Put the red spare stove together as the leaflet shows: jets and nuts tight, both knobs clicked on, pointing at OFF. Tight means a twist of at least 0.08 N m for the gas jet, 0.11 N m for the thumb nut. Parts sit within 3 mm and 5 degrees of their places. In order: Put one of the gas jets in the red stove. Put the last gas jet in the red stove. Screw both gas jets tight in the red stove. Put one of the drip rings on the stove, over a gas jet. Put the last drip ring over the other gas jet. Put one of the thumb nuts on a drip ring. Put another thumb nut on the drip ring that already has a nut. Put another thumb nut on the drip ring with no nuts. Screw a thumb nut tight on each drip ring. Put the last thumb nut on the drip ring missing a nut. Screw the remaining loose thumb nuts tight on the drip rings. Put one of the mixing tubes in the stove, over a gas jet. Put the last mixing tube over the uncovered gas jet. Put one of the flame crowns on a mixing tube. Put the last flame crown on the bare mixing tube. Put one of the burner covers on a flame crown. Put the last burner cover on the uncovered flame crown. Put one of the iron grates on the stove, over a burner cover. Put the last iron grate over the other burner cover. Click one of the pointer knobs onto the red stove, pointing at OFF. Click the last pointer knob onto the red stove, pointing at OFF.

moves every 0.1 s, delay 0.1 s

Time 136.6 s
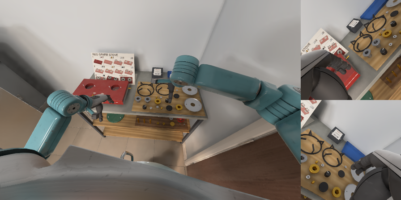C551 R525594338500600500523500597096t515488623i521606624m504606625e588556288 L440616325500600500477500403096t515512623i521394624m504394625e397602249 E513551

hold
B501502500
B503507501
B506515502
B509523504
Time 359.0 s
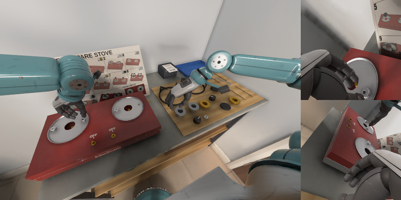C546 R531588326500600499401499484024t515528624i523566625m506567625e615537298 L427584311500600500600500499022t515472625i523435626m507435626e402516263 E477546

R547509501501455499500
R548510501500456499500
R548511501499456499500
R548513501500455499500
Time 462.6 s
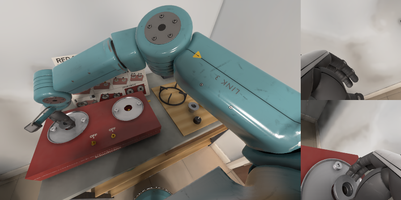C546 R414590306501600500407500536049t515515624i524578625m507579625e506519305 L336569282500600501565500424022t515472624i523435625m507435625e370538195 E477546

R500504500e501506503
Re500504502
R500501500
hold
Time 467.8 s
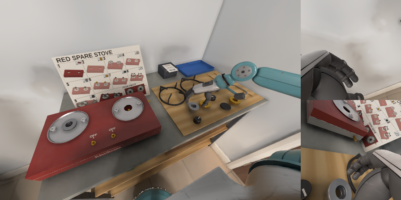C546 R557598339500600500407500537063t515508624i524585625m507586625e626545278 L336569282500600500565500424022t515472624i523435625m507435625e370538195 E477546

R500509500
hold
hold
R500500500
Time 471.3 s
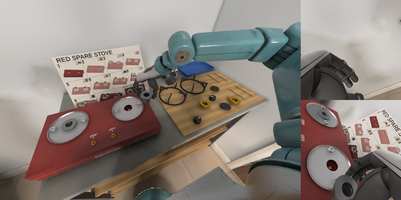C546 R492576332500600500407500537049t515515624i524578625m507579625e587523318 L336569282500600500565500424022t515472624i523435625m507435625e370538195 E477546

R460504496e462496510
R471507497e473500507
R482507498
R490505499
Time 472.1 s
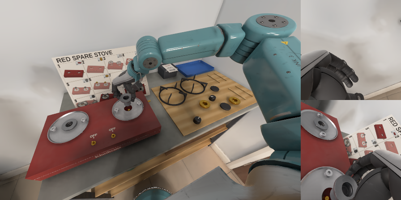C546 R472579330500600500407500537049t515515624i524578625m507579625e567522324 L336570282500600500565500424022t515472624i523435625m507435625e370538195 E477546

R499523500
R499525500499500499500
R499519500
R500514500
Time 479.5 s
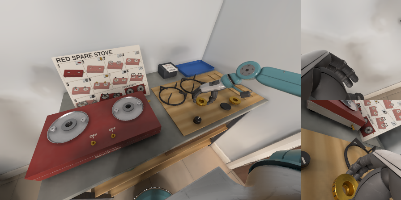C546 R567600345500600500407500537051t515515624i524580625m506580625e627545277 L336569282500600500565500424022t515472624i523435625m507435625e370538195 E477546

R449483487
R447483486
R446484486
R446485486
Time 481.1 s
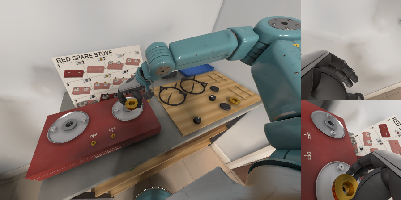C546 R476580322500600500407500537051t515515624i524580625m506580625e574523323 L336570282500600500565500424022t515472624i523435625m507435625e370538195 E477546

R445493485e443490501
R445494486
R445496486
R445498486
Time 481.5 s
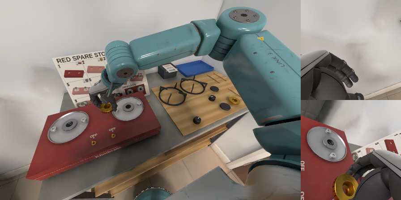C546 R453578316500600500407500537051t515515624i524580625m506580625e549519324 L336570282500600500565500424022t515472624i523435625m507435625e369538195 E477546

R445499487e446501486
R445501487
R447503487501500501500e450514482
R453505489e458524484
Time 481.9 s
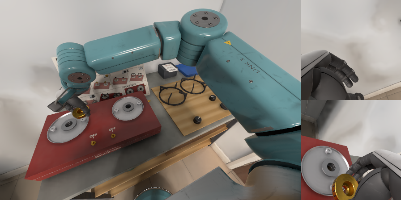C546 R430577309501600500407501537051t515515624i524580625m506580625e526520318 L336569282500600500565500424022t515472624i523435625m507435625e370538195 E477546

R463507491e466528486
R475507495e478523490
R484506498e486515493
R493504500
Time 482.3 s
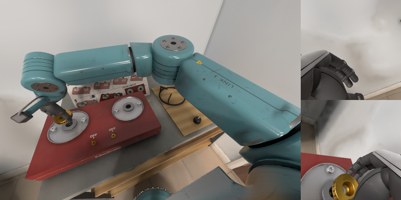C546 R416580306500600500407500537051t515515624i524580625m506580625e511530312 L336569282500600500565500424022t515472624i523435625m507435625e370538195 E477546

R498501500
Rt499516498
hold
hold
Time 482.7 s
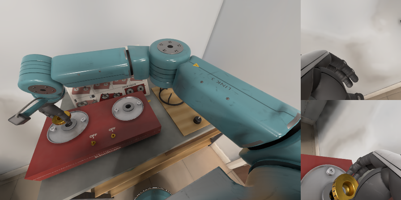C546 R415581306500600501407499537051t515515624i524580625m506580625e509531311 L336569282500600500565500424022t515472624i523435625m507435625e370538195 E477546

R498503501498500495500
R496507502495500490500
R496509501495500490500
R498509501497500493500t502516497
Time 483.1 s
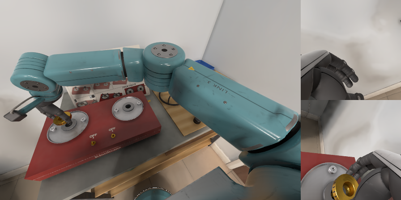C546 R414583306509600496407509537051t514514624i524579625m506580625e506532309 L336569282500600500565500424022t515472624i523435625m507435625e370538195 E477546

R500510500
R500511500
R500508500
R500505500
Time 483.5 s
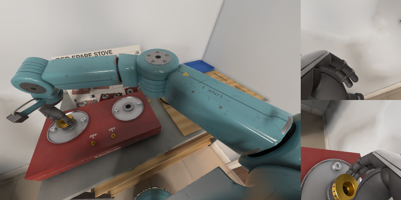C546 R414587306513599494408514536051t515515624i524580625m506580625e503535306 L336569282500600500565500424022t515472624i523435625m507435625e370538195 E477546

R500503500
R500502500501500501500
R502502500503500507500
R504503499505500513500e521509519
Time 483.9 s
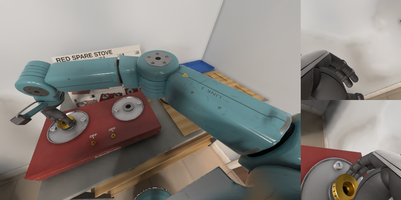C546 R414589306511599496408512536051t515515624i524580625m506580625e503536306 L336569282500600500565500424022t515472624i523435625m507435625e370538195 E477546

R504502498504500511500e518511515
hold
R500499499
R500499500
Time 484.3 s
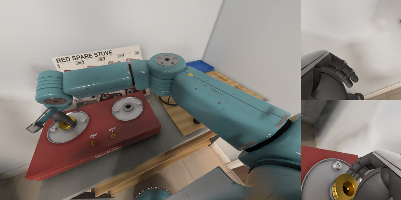C546 R414590306499600500407499537051t515515624i524580625m506580625e509539312 L336569282500600500565500424022t515472624i523435625m507435625e370538195 E477546

hold
hold
R500501500t501512499i499494500m500493499
R500503500t500504500i500498500m500498500
Rt500499500i500501500m500501500
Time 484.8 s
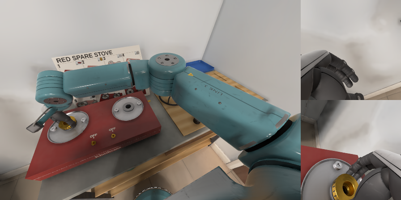C546 R414590306499600500407499537051t515514624i524580626m506580625e509539312 L336570282500600500565500424022t515472624i523435625m507435625e370538195 E477546

Rt500499500
Rt500499500i500502500m500502500
R500499500t500498500i500502500m500503500
R500495500t500494500i500506500m500506500
R501489500i500505500m500504500
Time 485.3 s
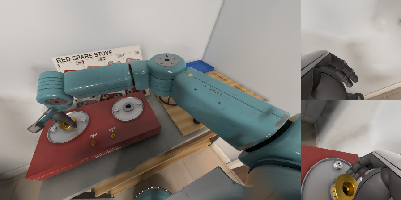C546 R414591306499600500407499537056t515512624i524582626m506583625e509540312 L336569282500600500565500424022t515472624i523435625m507435625e370538195 E477546

R506483501t500496500
R514480503t500499500
R527483507499501500500
R539488510500502500500e536490521
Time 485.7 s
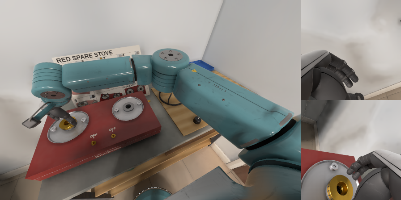C546 R417584306499600500407499537065t515507624i524587626m506587625e512537314 L336570282500600500565500424022t515472624i523435625m507435625e370538195 E477546

R548493511500502500500e543491522
R552496512500502499500e549495521
R554499513499502499500e551497518
R555501513499502499500e552499514
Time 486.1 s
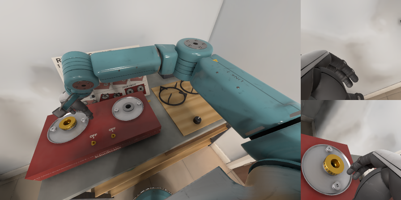C546 R436580311499600500408498539065t515507624i524587626m506587625e529533322 L336569282500600500565500424022t515472624i523435625m507435625e370538195 E477546

R555502513e553500510
R555502512500502499500
R554503513
R554503513500502499500
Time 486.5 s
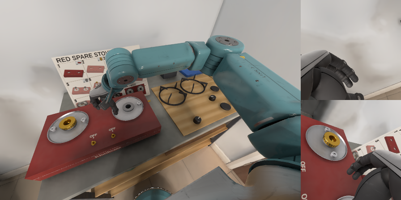C546 R458581316499600500409499542065t515507624i524587626m506587625e552533327 L336569282500600500565500424022t515472624i523435625m507435625e370538195 E477546

R554504513499502499500
R555505512499502499500e556502488
R554505512499502499500
R554504513500502499500
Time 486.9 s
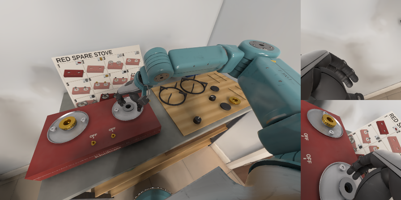C546 R481582321499600500410499544065t515507624i524587626m506587625e576535324 L336569282500600500565500424022t515472624i523435625m507435625e370538195 E477546

R554505513500502499500
R554505513500502499500
R553505512
R553505512500502500500
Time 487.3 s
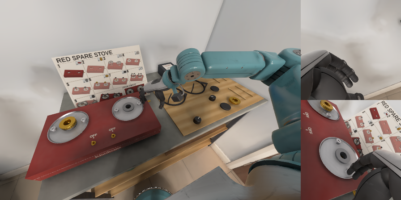C546 R504584327499600500412499547065t515507624i524587626m506587625e599538314 L336570282500600500565500424022t515472624i523435625m507435625e370538195 E477546

R553505513500502500500
R554505513500502499500
R554506513499502499500
R553506513500502500500
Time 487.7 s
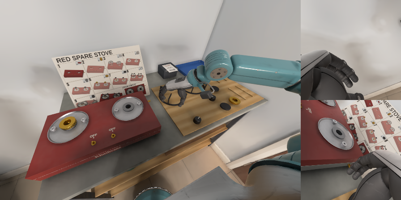C546 R526586332499600500413499549065t515507624i524587626m506587625e616541297 L336569282500600500565500424022t515472624i523435625m507435625e370538195 E477546

R553506513500502500500
R554506512500502499500e517503465
R554506512500502499500e513505470
R553506513500502499500
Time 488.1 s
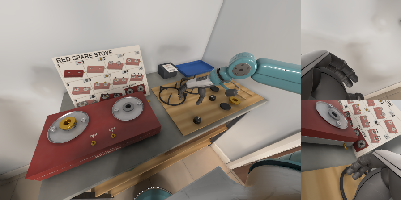C546 R549588337499600500414499552065t515507624i524587626m506587625e626541280 L336569282500600500565500424022t515472624i523435625m507435625e370538195 E477546

R553506513500502499500
R554507512500502499500
R553507513500502500500
R553507513500502500500e502503491
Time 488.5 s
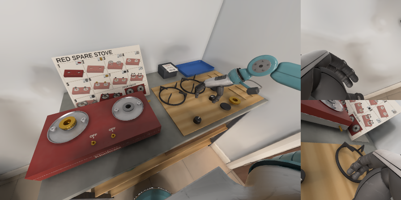C546 R571591342499600500416499554065t515507624i524587626m506587625e629542270 L336569282500600500565500424022t515472624i523435625m507435625e370538195 E477546

R554506512500502499500e501506496
R554506512500502499500
R553507513500502499500
R553507513500502499500
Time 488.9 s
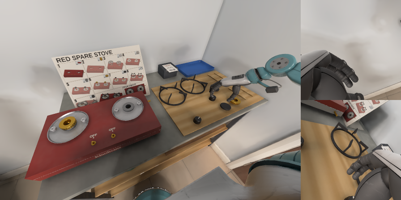C546 R594594347499600500417499556065t515507624i524587626m506587625e630544267 L336569282500600500565500424022t515472624i523435625m507435625e370538195 E477546

R553507513500502499500
R551506512500502499500
R542505510
R531503507500501499500
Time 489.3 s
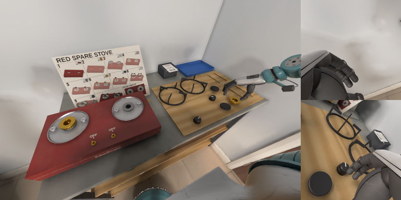C546 R616597353499600500419499559065t515507624i524587626m506587625e628544271 L336569282500600500565500424022t515472624i523435625m507435625e370538195 E477546

R517502504
hold
hold
hold
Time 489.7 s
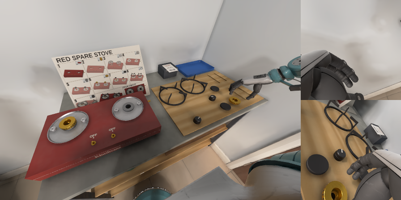C546 R625598355500600500419500559065t515507624i524587626m506587625e627543276 L336569282500600500565500424022t515472624i523435625m507435625e370538195 E477546

R500509500
R501518500
R501523500
R500522500
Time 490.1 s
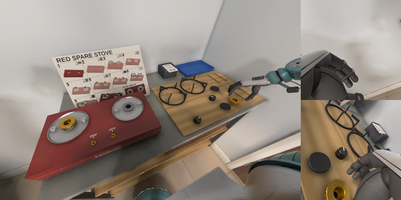C546 R625601355500600500419500559065t515507624i524587626m506587625e627544276 L336569282500600500565500424022t515472624i523435625m507435625e370538195 E477546

R500516500
R500509501
R500504500
hold
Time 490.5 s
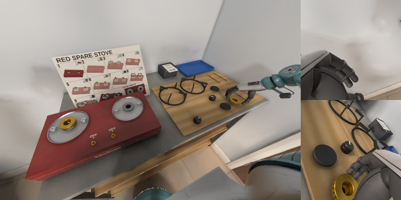C546 R625608355500600500419500559065t515507624i524587626m506587625e627544277 L336569282500600500565500424022t515472624i523435625m507435625e370538195 E477546

hold
hold
Rt500504500i500498500m500497500
Rt500506500i500495500m500495500
Rm500495500
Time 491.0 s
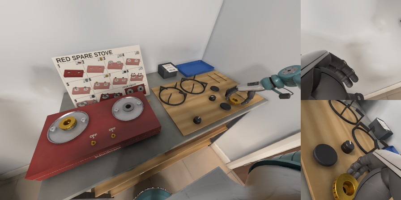C546 R625608355500600500419500559062t515508624i524586626m506585625e627544277 L336569282500600500565500424022t515472624i523435625m507435625e370538195 E477546

Rt500505500i500495500m500495500
Rt500504500i500495500m500495500
Rt500504500i500495500m500501500
Rt500502500i499499500m500499500
Rt501509499i499497499m500496499
Rt501515498i499494499m500492498
Rt501516498i499492499
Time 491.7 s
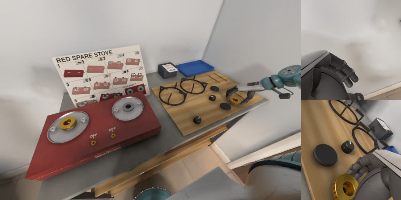C546 R625608355500600500419500559052t515514624i524580625m506581625e627544277 L336569282500600500565500424022t515472624i523435625m507435625e370538195 E477546

R500499500t501516498i499491499m500491498
R499494500m500491499
R496488500
R488483499
R479480497
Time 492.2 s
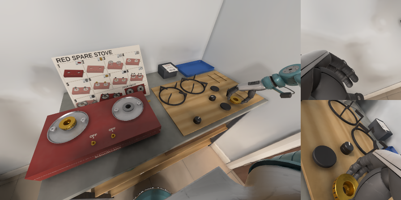C546 R624606354500600500420500559050t515515624i524579625m506580625e627544276 L336569282500600500565500424022t515472624i523435625m507435625e370538195 E477546

R469480495
R460481493e505503485
R453482492
R449483492
